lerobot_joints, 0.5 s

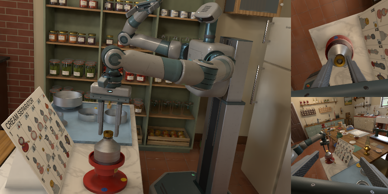R joints 94 30 -23 130 -94 91 61, 464 -52 598, 55 77 -33, 73 -63 -27, 128. L joints 95 55 -84 54 -93 99 71, 676 613 196, 0 0 -100, 95 -31 0, 44. Torso joints 644. Base. Camera 801 1526 601, -25 -93 -28, -97 23 9
{"right_j1.pos": 93.7, "right_j2.pos": 29.8, "right_j3.pos": -22.8, "right_j4.pos": 129.9, "right_j5.pos": -94.4, "right_j6.pos": 91.3, "right_j7.pos": 61.0, "right_grip.pos": 100, "left_j1.pos": 94.8, "left_j2.pos": 55.3, "left_j3.pos": -84.2, "left_j4.pos": 54.4, "left_j5.pos": -93.4, "left_j6.pos": 99.2, "left_j7.pos": 71.0, "left_grip.pos": 34, "t1.pos": 643.9, "forward.pos": 0.0, "left.pos": 0.0, "turn_left.pos": 0.0}

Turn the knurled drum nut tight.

{"right_j1.pos": 93.5, "right_j2.pos": 29.8, "right_j3.pos": -22.8, "right_j4.pos": 130.1, "right_j5.pos": -94.4, "right_j6.pos": 91.2, "right_j7.pos": 61.1, "right_grip.pos": 100, "left_j1.pos": 95.0, "left_j2.pos": 55.2, "left_j3.pos": -84.8, "left_j4.pos": 54.1, "left_j5.pos": -93.1, "left_j6.pos": 99.0, "left_j7.pos": 140.3, "left_grip.pos": 34, "t1.pos": 645.2, "forward.pos": 0.0, "left.pos": -0.1, "turn_left.pos": 0.0}
